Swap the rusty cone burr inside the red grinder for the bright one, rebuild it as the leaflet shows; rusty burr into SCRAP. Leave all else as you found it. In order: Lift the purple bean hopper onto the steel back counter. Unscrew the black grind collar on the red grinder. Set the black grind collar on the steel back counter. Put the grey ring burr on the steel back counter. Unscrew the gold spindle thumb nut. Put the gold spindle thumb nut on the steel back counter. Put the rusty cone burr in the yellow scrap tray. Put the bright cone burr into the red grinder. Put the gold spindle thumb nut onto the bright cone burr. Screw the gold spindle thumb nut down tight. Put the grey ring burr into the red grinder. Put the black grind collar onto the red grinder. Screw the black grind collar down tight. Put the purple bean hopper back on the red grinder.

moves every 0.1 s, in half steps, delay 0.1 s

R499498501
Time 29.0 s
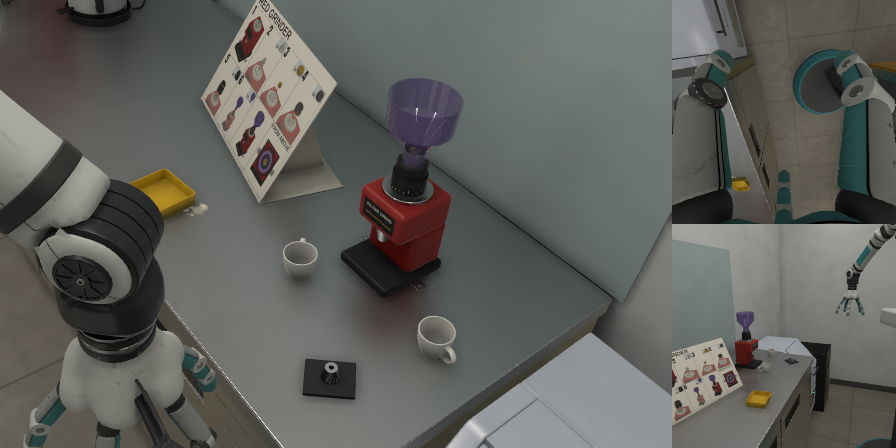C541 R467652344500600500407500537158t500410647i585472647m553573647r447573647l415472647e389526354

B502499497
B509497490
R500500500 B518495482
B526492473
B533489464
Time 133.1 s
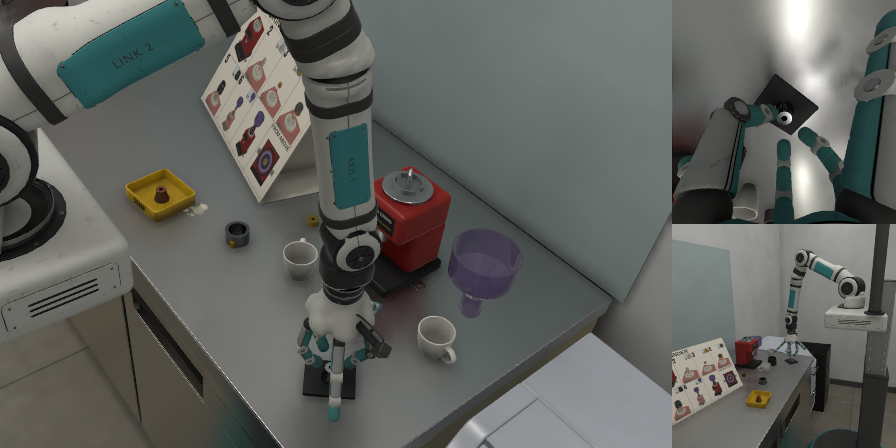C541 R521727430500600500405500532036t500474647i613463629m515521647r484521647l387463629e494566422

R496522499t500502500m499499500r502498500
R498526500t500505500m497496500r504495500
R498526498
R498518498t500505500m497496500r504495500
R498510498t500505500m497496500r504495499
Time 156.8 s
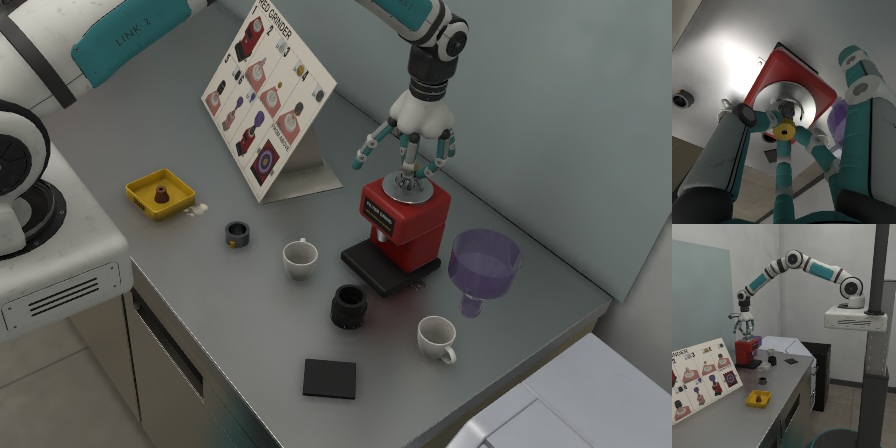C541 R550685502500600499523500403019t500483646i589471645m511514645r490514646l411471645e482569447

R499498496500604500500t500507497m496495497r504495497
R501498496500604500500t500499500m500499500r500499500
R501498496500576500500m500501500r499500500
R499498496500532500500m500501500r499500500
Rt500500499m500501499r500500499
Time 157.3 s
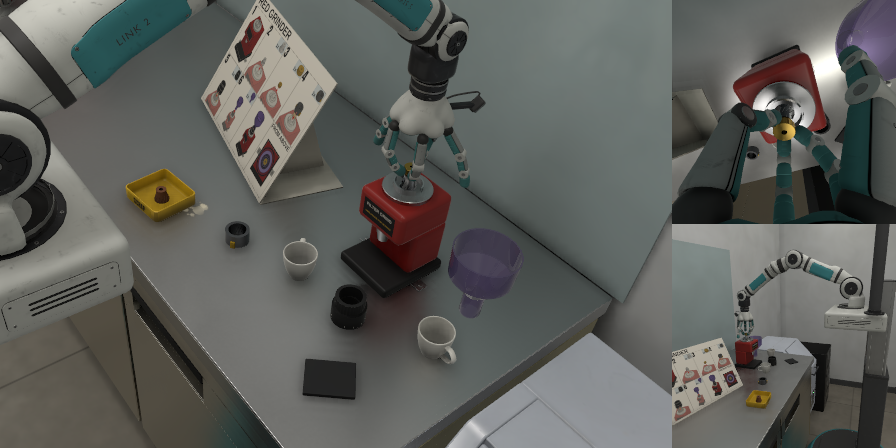C541 R551685502500600499437499422022t500481646i589471645m512515646r489516647l411471645e483569447

Rt500499499i502500499m501502499r499501499l498499499
R498498498500472500500t500496500m502503500r497504500
R498498498502430500500t500495500r497504500
R498498498502404500500t500497500i505498498r498503500l495499497
R499498496500396500500t500498500i513495493l487496492
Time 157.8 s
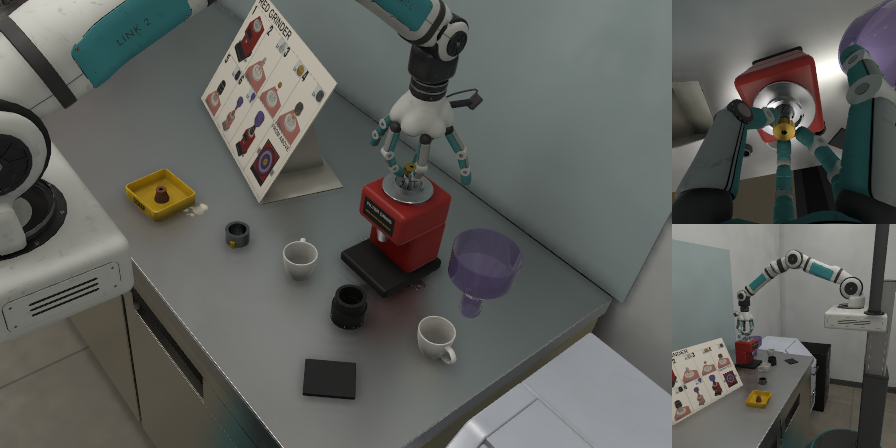C541 R550685502500600500456500410029t500477646i590471644m513518646r486519646l409470645e482569447

R498498498500396500500i515495490m501502501l485495491
R500498498500396500500t500499501i514495490l485495490
R500498498500396500500i511497492l490497492
R499498496502396500500l494498494
R499498496502396500500i504499496
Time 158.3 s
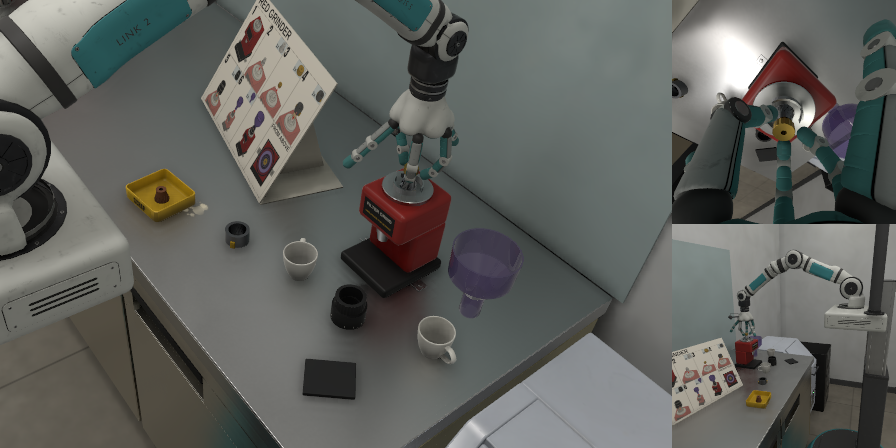C541 R551685503500600499552499415033t500475647i608465633m515520646r486520646l391465633e482569447

R501496496500396500500r500500501l498499498
R500496498500398500500l496499496
R498498498500398500500
R498500498500396500500
R498498498500396500500l495498496
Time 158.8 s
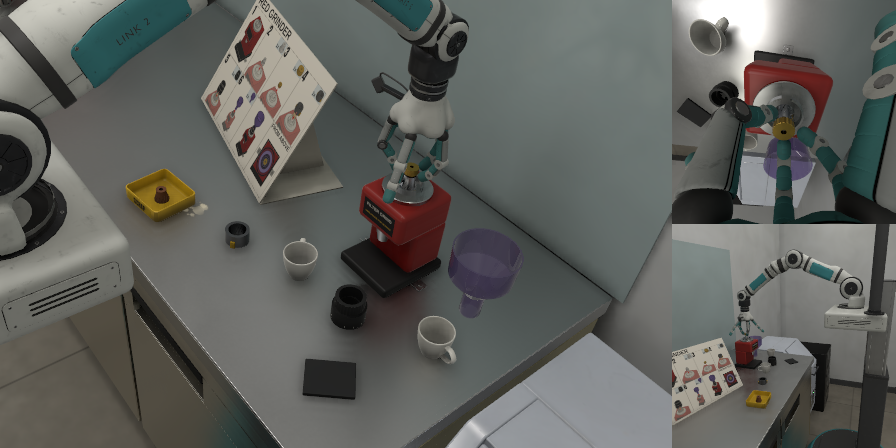C541 R551685502500600500599500487034t500475647i612464629m515520647r486520647l392465634e482569447

R498498498502396500500
R498498498502396500500
R501498496500396500500
R501496496500396500500
R498498498500398500500
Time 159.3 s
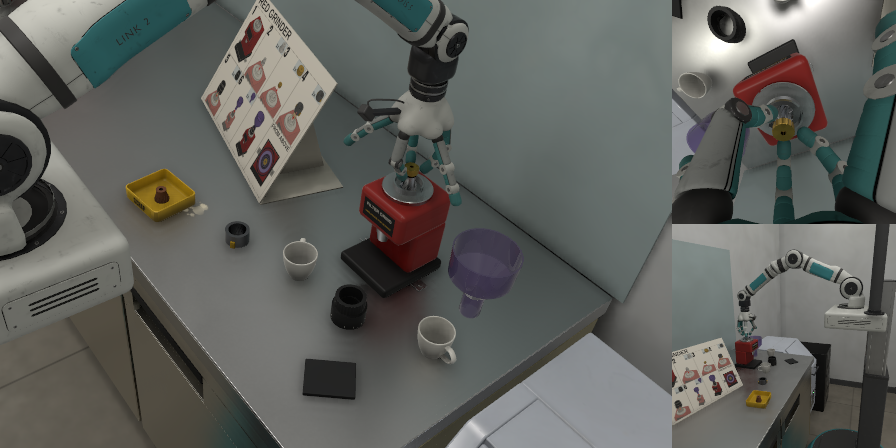C541 R550685502500600500555500583033t500475647i612464629m515520647r486520647l388463629e483569447

R498498498500398498500
R498498498500396498500
R499498496500396500500
R501498496500396500500
R500498498500396500500t500501500r501499500
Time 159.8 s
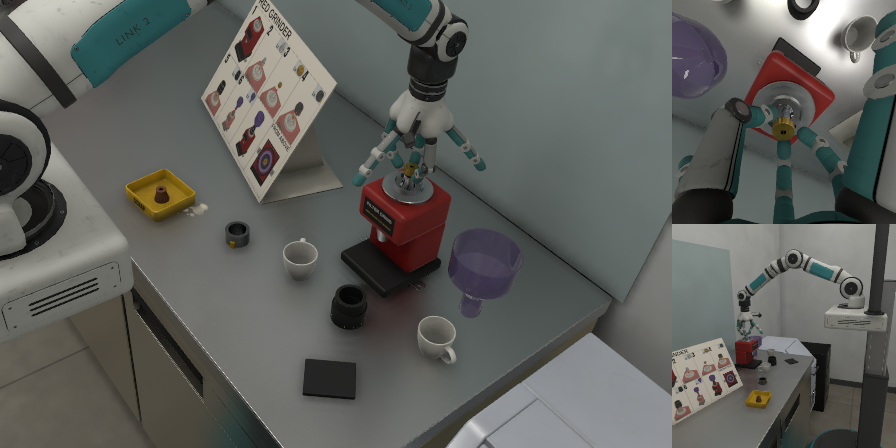C541 R550685502500600500460500592033t500475647i612464629m515520647r486520647l387463629e482569447

R498498498500396500500t500504500m498497500r503496500
R498498498500398500500t500505500m497496500r503495500
R499498496500398500500t500505500m497496500r504495500
R499498496500396500500t500505500m497496500r504495499
R498498498500424500500t500505500m497496500r504495499
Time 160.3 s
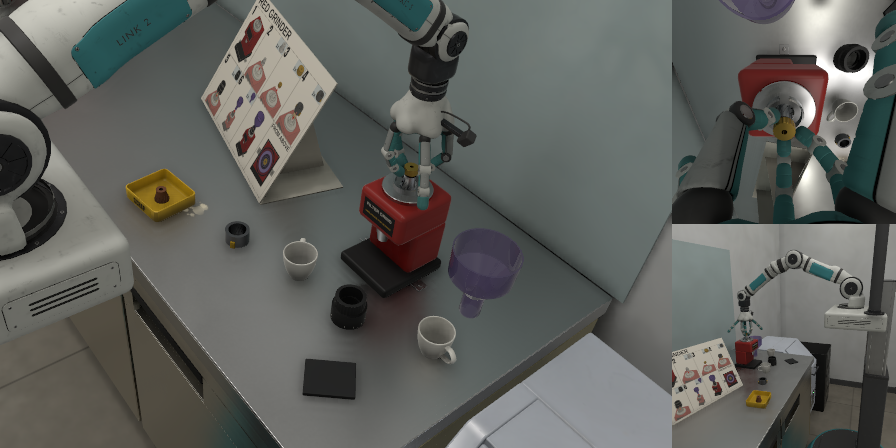C541 R551685502500600500403500526026t500479647i612464629m513517647r488516647l387463629e483569447

R498498498500468500500t500500499m497496500r501499499
Rt500505497m498496498r504496497
R501498496502500500500t500512493i498500502m495492494r507491494l505502504
Rt500517491i496501504m493489492r510488492l506502505
Rt500513493i494502505m494491494r508490494l506502505
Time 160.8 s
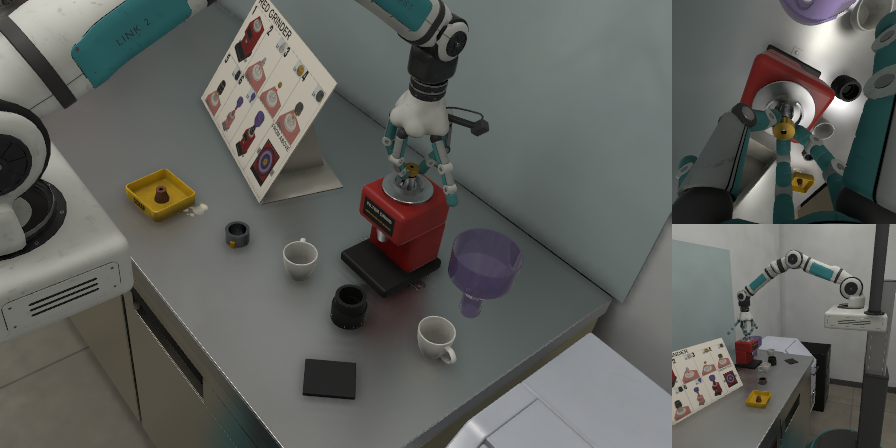C541 R550685502500600500402499481020t500482646i612464629m510515647r489514647l388464630e483569447

R498496498500528500500t500512494i494502505l506502505
R498496498500572500500i494502505l506502505
R499496496500596500500t500513493i494502505r507489493l506502504
R499496496500602500500t500515492i494502504m492490493r507488492l506502504
R499496496500604500500t500516490i494502504m491489492r508486491l506502504
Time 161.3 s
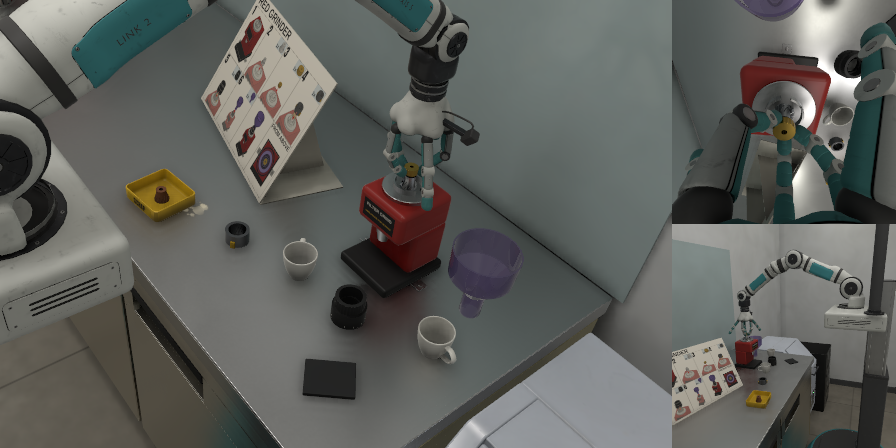C541 R550685502500600500404500526019t500482646i604466636m511514646r490514647l398467637e483569447

R499496496500604500500t500517490i494502504m491488492r509486491l507502504
R498496498500604500500i493502504l507502504
R498496498500604500500i493502504l507502504
R498496498500604500500i493502504m492488492l506502503
R498496498500604500500
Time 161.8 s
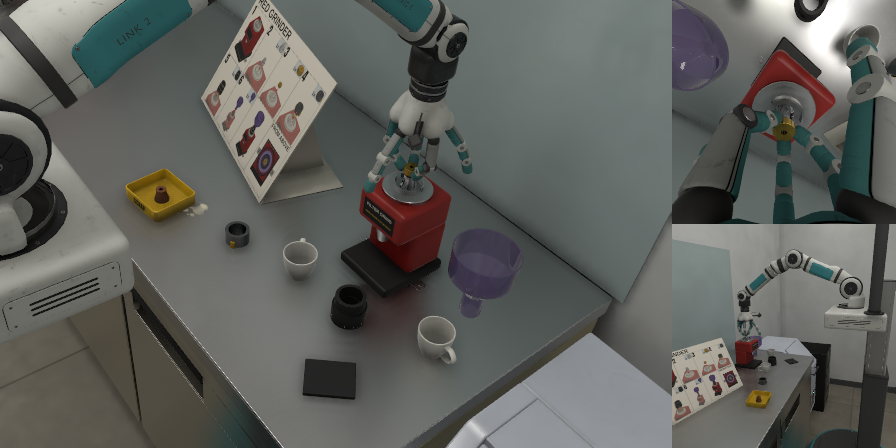C541 R551685502500600500470500596019t500483646i594469642m510514646r490514647l407470643e482569447

R498496498500604500500
R498496498500604500500
R498496498502604500500
R498496498502604500500
R498496498500604500500
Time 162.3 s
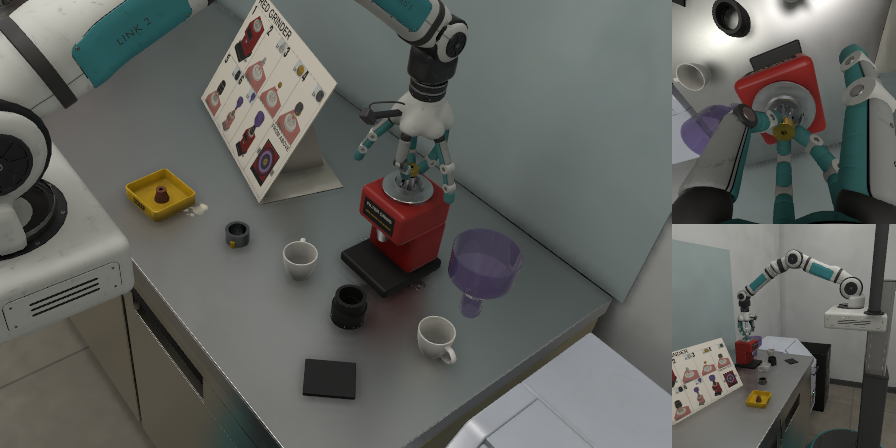C541 R551685502500600500565500576019t500483646i590471645m510514646r490514647l411471645e482569447

R498496498500602500500
R498496498500602500500
R498496498502604500500
R498496498502604500500
R498496498500604500500
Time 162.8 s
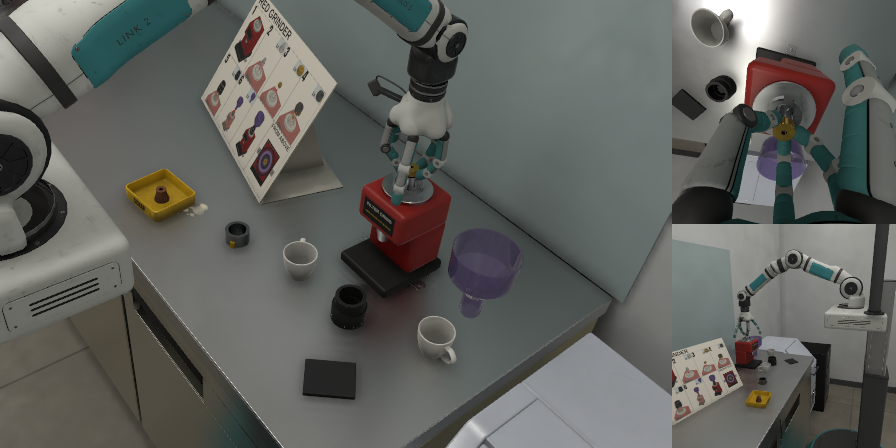C541 R551685502500600500599500487019t500483646i590471645m510514646r490514647l411471645e482569447

R498496498500604500500
R498496498500604500500
R500496498500604500500i499500500r508485491
R500496498500604500500
R498496498500604500500
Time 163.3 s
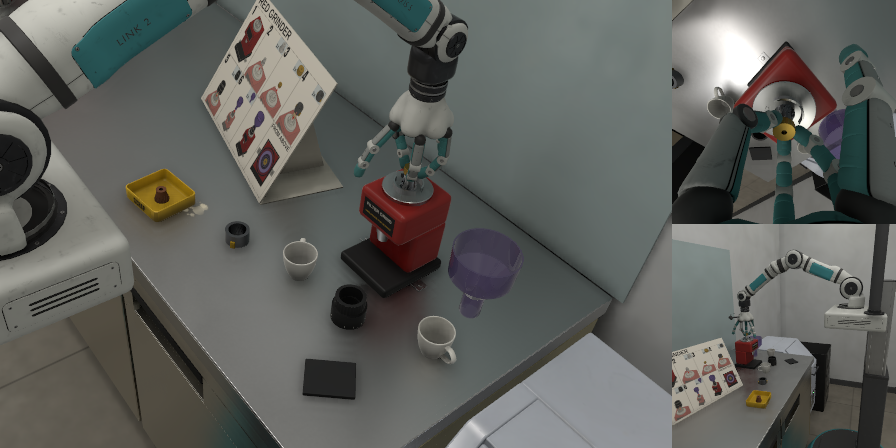C541 R550685502500600499542500409019t500483646i590471645m510514646r490514647l411471645e482569447

R498496498500604498500t500516491r508486491
R498496498500604498500t500508496m496494496r504493496
R500496498500602500500t500499500m500500501r500500501
R500496498500576500500m500501500r500501500
R498498498500534500500r499500500
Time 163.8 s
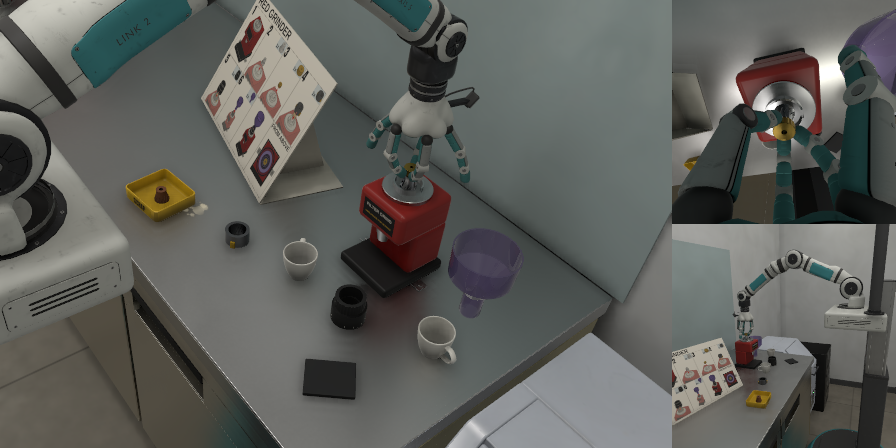C541 R550685502500600499455500411020t500482646i589471645m511515646r490514647l411471645e482569447

Rt500499500m500500499r499500499
Rm501501499
R499498496500472500500t500495499i503499499m503504499r496504499l497499499
R499498496500428500500t500494500i512496493m504506500r495505499l488496493
R499498496502402500500t500496500i516495491m502504500r497504499l484495491
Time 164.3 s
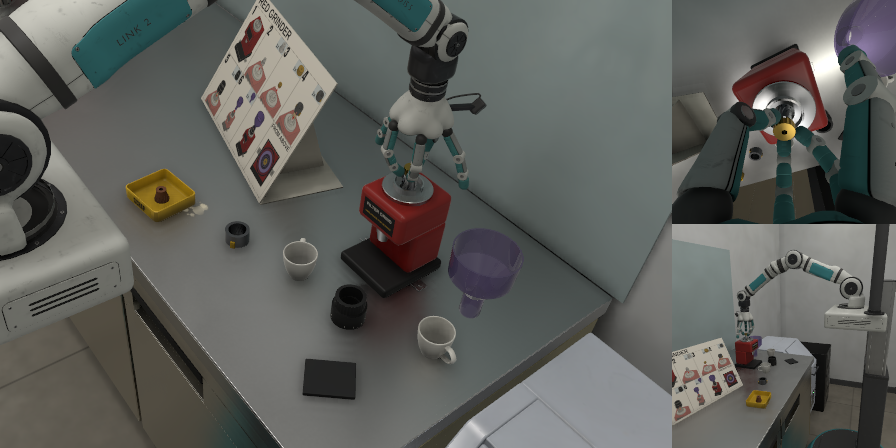C541 R550685502500600499441499419025t500479646i589470645m512517646r488517647l410471645e482569447

R498498498502396500500i517495488r499502500l483495488
R500498498500398500500i512496491l488496491
R500498498500398500500i505499495
R499498496500396500500l493498494
R499498496500396500500i504499497l496499497
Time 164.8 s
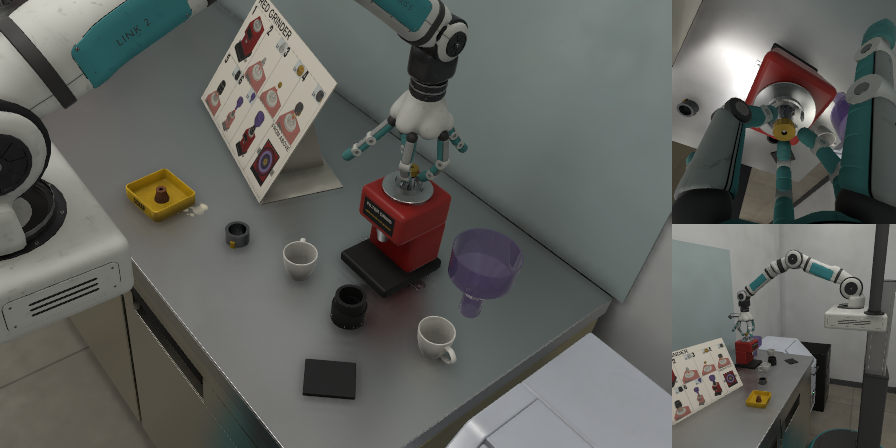C541 R550685503500600500534500406034t500475647i607465634m514521646r485520647l392465634e483569447

R500496498502396500500l496499496
R500498498502396500500
R499498496500396500500
R499498496500396500500i504499496
R500496498500398500500
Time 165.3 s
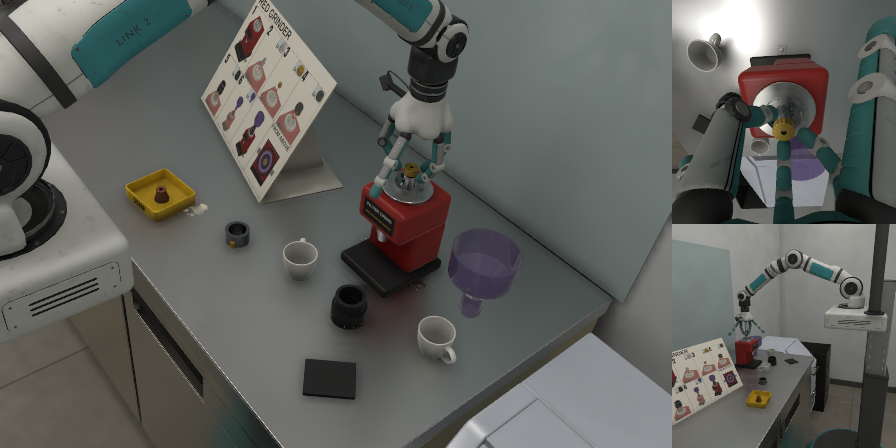C541 R550685502500600500598500478034t500475647i609465633m514521646r485520647l388464630e482569447

R500498498500398500500
R498498498500396500500
R498498498500396500500
R498498498500396500500
R499498496500396500500
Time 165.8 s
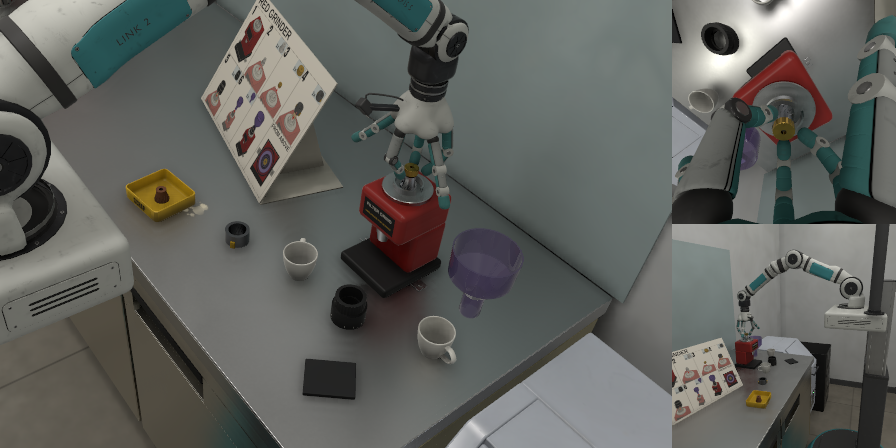C541 R551685502500600500571500570034t500475647i609465633m514521646r485520647l387464629e482569447

R499498496500396500500
R500498498502398500500
R500498498502398500500
R499498496500396500500
R499498496500396500500
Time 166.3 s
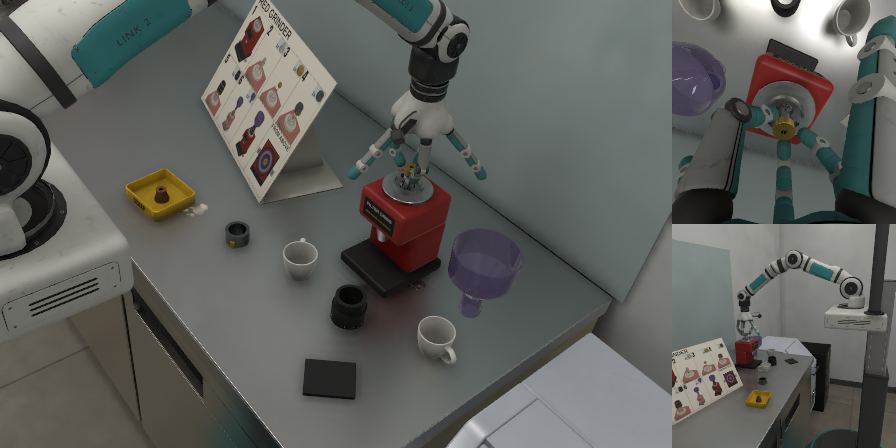C541 R551685503499600500479499598034t500475647i609465633m514521646r485520647l387464629e483569447

R498498498500396498500m501500500
R498498498500396498500t500504500m499498500r502497500
R498496498500396500500t500505500m498497500r503496500
R500496498500398500500t500505500r503496500
R498498498500398500500t500505500m498497500r503496500
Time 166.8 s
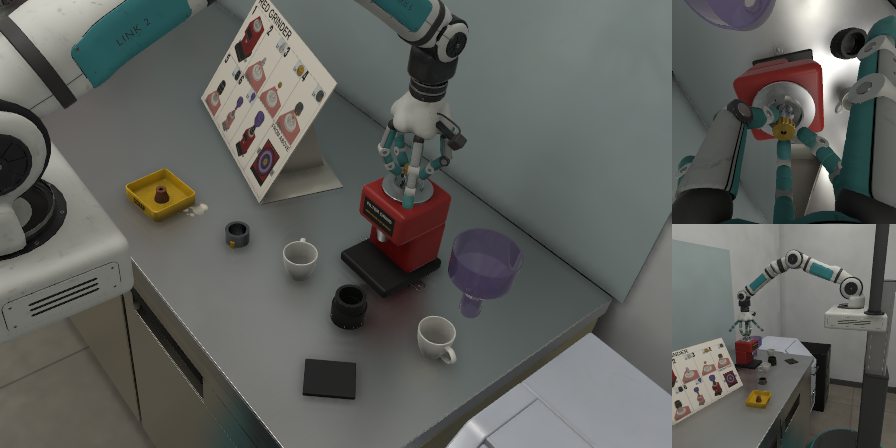C541 R550685502500600500406500535030t500478647i609465633m514519646r486519647l387464629e483569447

R499498496500424500500t500505500m498497500r503496500
R499498496500466500500t500501500m498497501r503496500
Rt500500499m498497500r501499499
Rm497496500
Rt500503498m499499499r503498498
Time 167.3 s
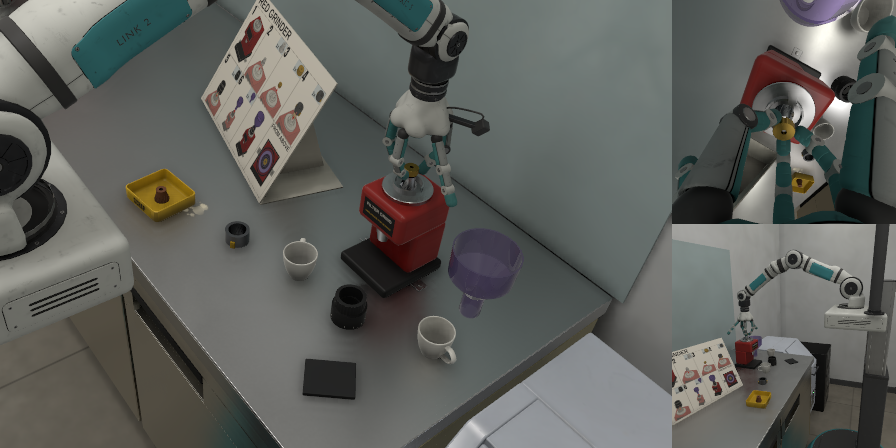C541 R550685502500600499402500481023t500480647i609465633m511515647r488515647l387464629e482569447

R500498498500528500500t500510496i502499498m496495497r506493497l503501503
R500498498500572500500t500515493i498500501m494492494r509489494l506502505
R498498498502598500500i495501504m492491494
R498498498502604500500t500515492i494502504m490490493r508487492l506502505
R498498498500604500500t500516491i496501503m489489492r508486491l506502505
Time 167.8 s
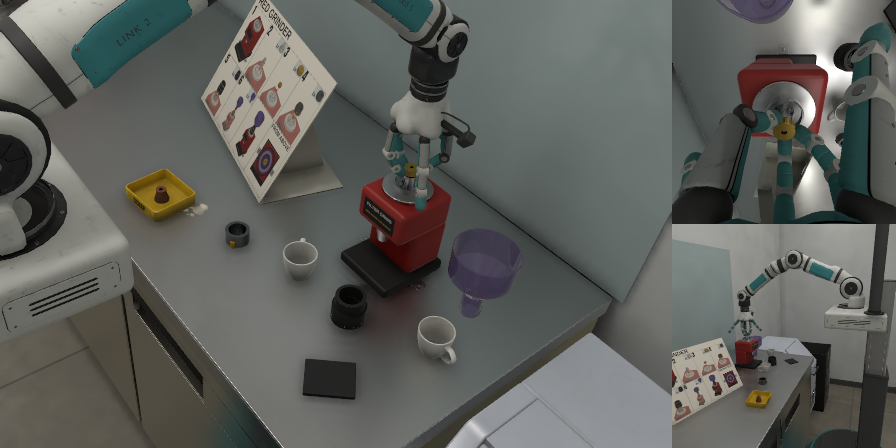C541 R551685502499600500407499536020t500483646i604466637m512514646r490515647l392465633e483569447

R498498498498602500500t500517490i498501501r508485491l506502505
R498498498500602500500l506502504
R498498498500604500500i501500499l506502504
R500498498500604500500l507502504
R500498498500604500500l507502504
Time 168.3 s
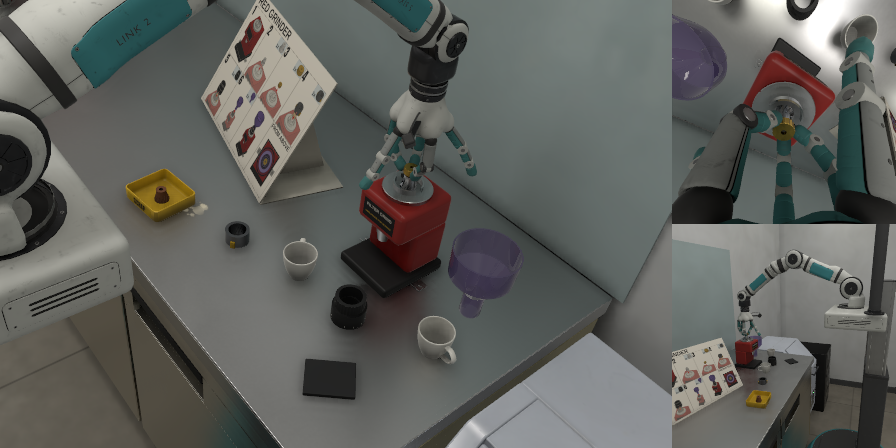C541 R550685502500600500480500598019t500483646i596469643m511514646r490514647l401468640e483569447

R498498498500604500500l507502504
R498498498500604500500l506502503
R500498498500604500500
R500498498500604500500
R499498496502604500500
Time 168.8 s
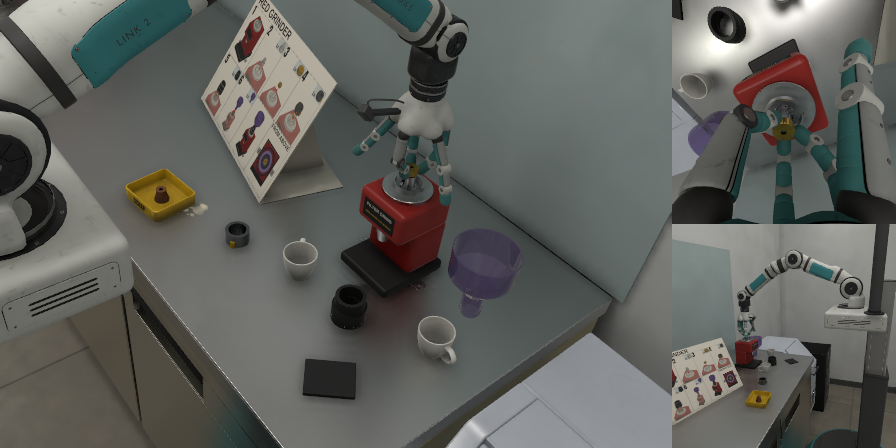C541 R550685502500600500565500576019t500483646i595469643m511514646r490514647l409471644e483569447

R499498496502604500500
R498498498500604500500
R498498498500604500500m489490492l501500501
R499498496500604500500
R499498496500604500500
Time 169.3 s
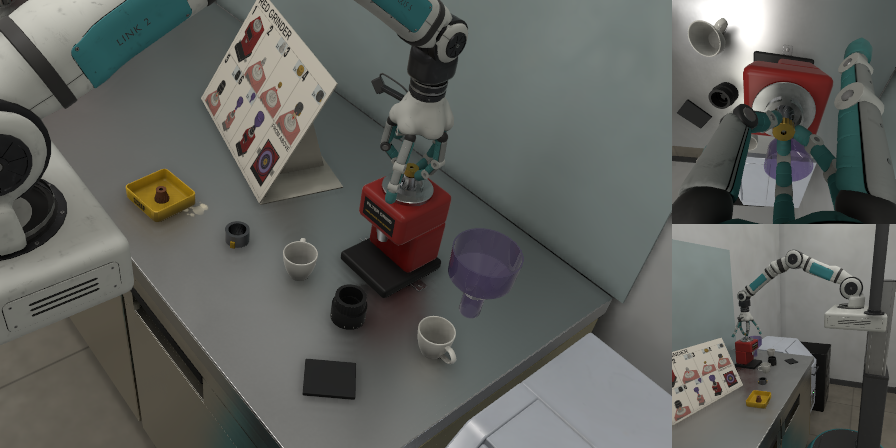C541 R550685502500600500597500477019t500483646i595469643m511514646r490514647l410471645e482569447

R498498498500602500500
R498498498500602500500
R498498498500604500500
R498498498500604500500
R498498498500604500500
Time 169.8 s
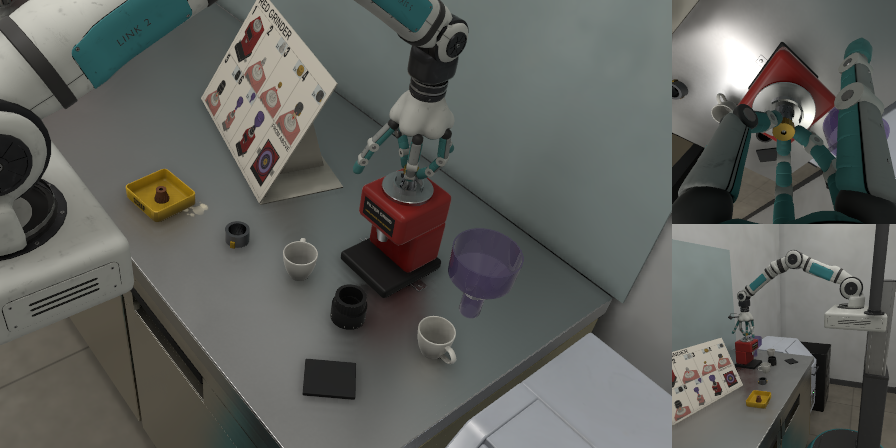C541 R551685502500600499533500406019t500483646i595469643m511514646r489514647l411471645e483569447

R498498498500604500500t500516491r508485491
R498498498500604498500t500508496i502499499m495495496r504493496
R498498498500604498500t500499500i501500500m500500501r501500500
R498498498500576500500m500501500r500501500
R498498498500534500500m500501500
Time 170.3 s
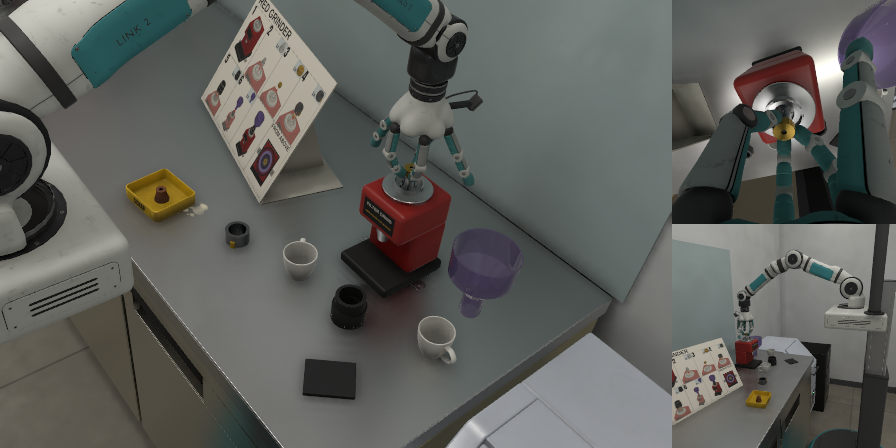C541 R550685502500600499441500420022t500481647i596469643m512515647r490515647l411471645e482569447

Rt500500499r498500499
Rt500499499i503499498m500501499r498501499l497499498
R501498496502470500500t500495499i506498496m503504499r495505499l493498496
R501498496502428500500t500493500i512496491m504506499r496505500l487496492
R498498498500404500500t500495500i509497493m503504500r498504500l487496492
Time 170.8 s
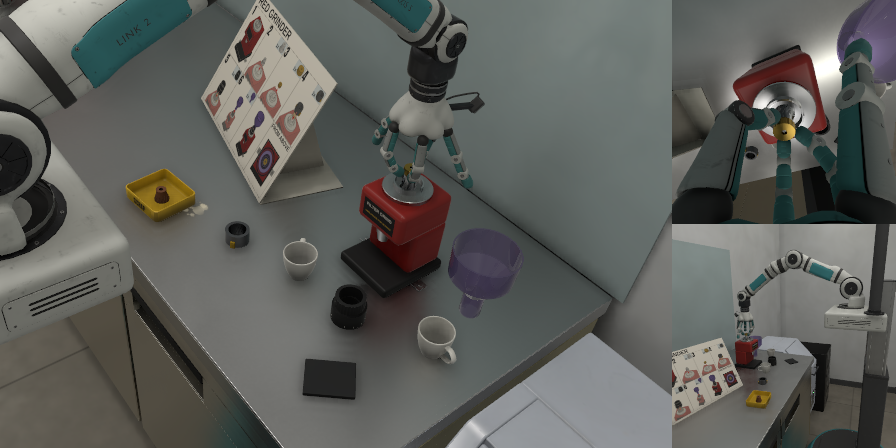C541 R550685502500600500442500419026t500479646i595469643m512517646r488517646l408470644e483569447

R498498498500396500500t500498501i512496490m501502501l487496491
R498498498500396500500i511496491l489497492
R501498496500396500500i509497493l491497493
R501496496500396500500
R499498496500398500500i504499497
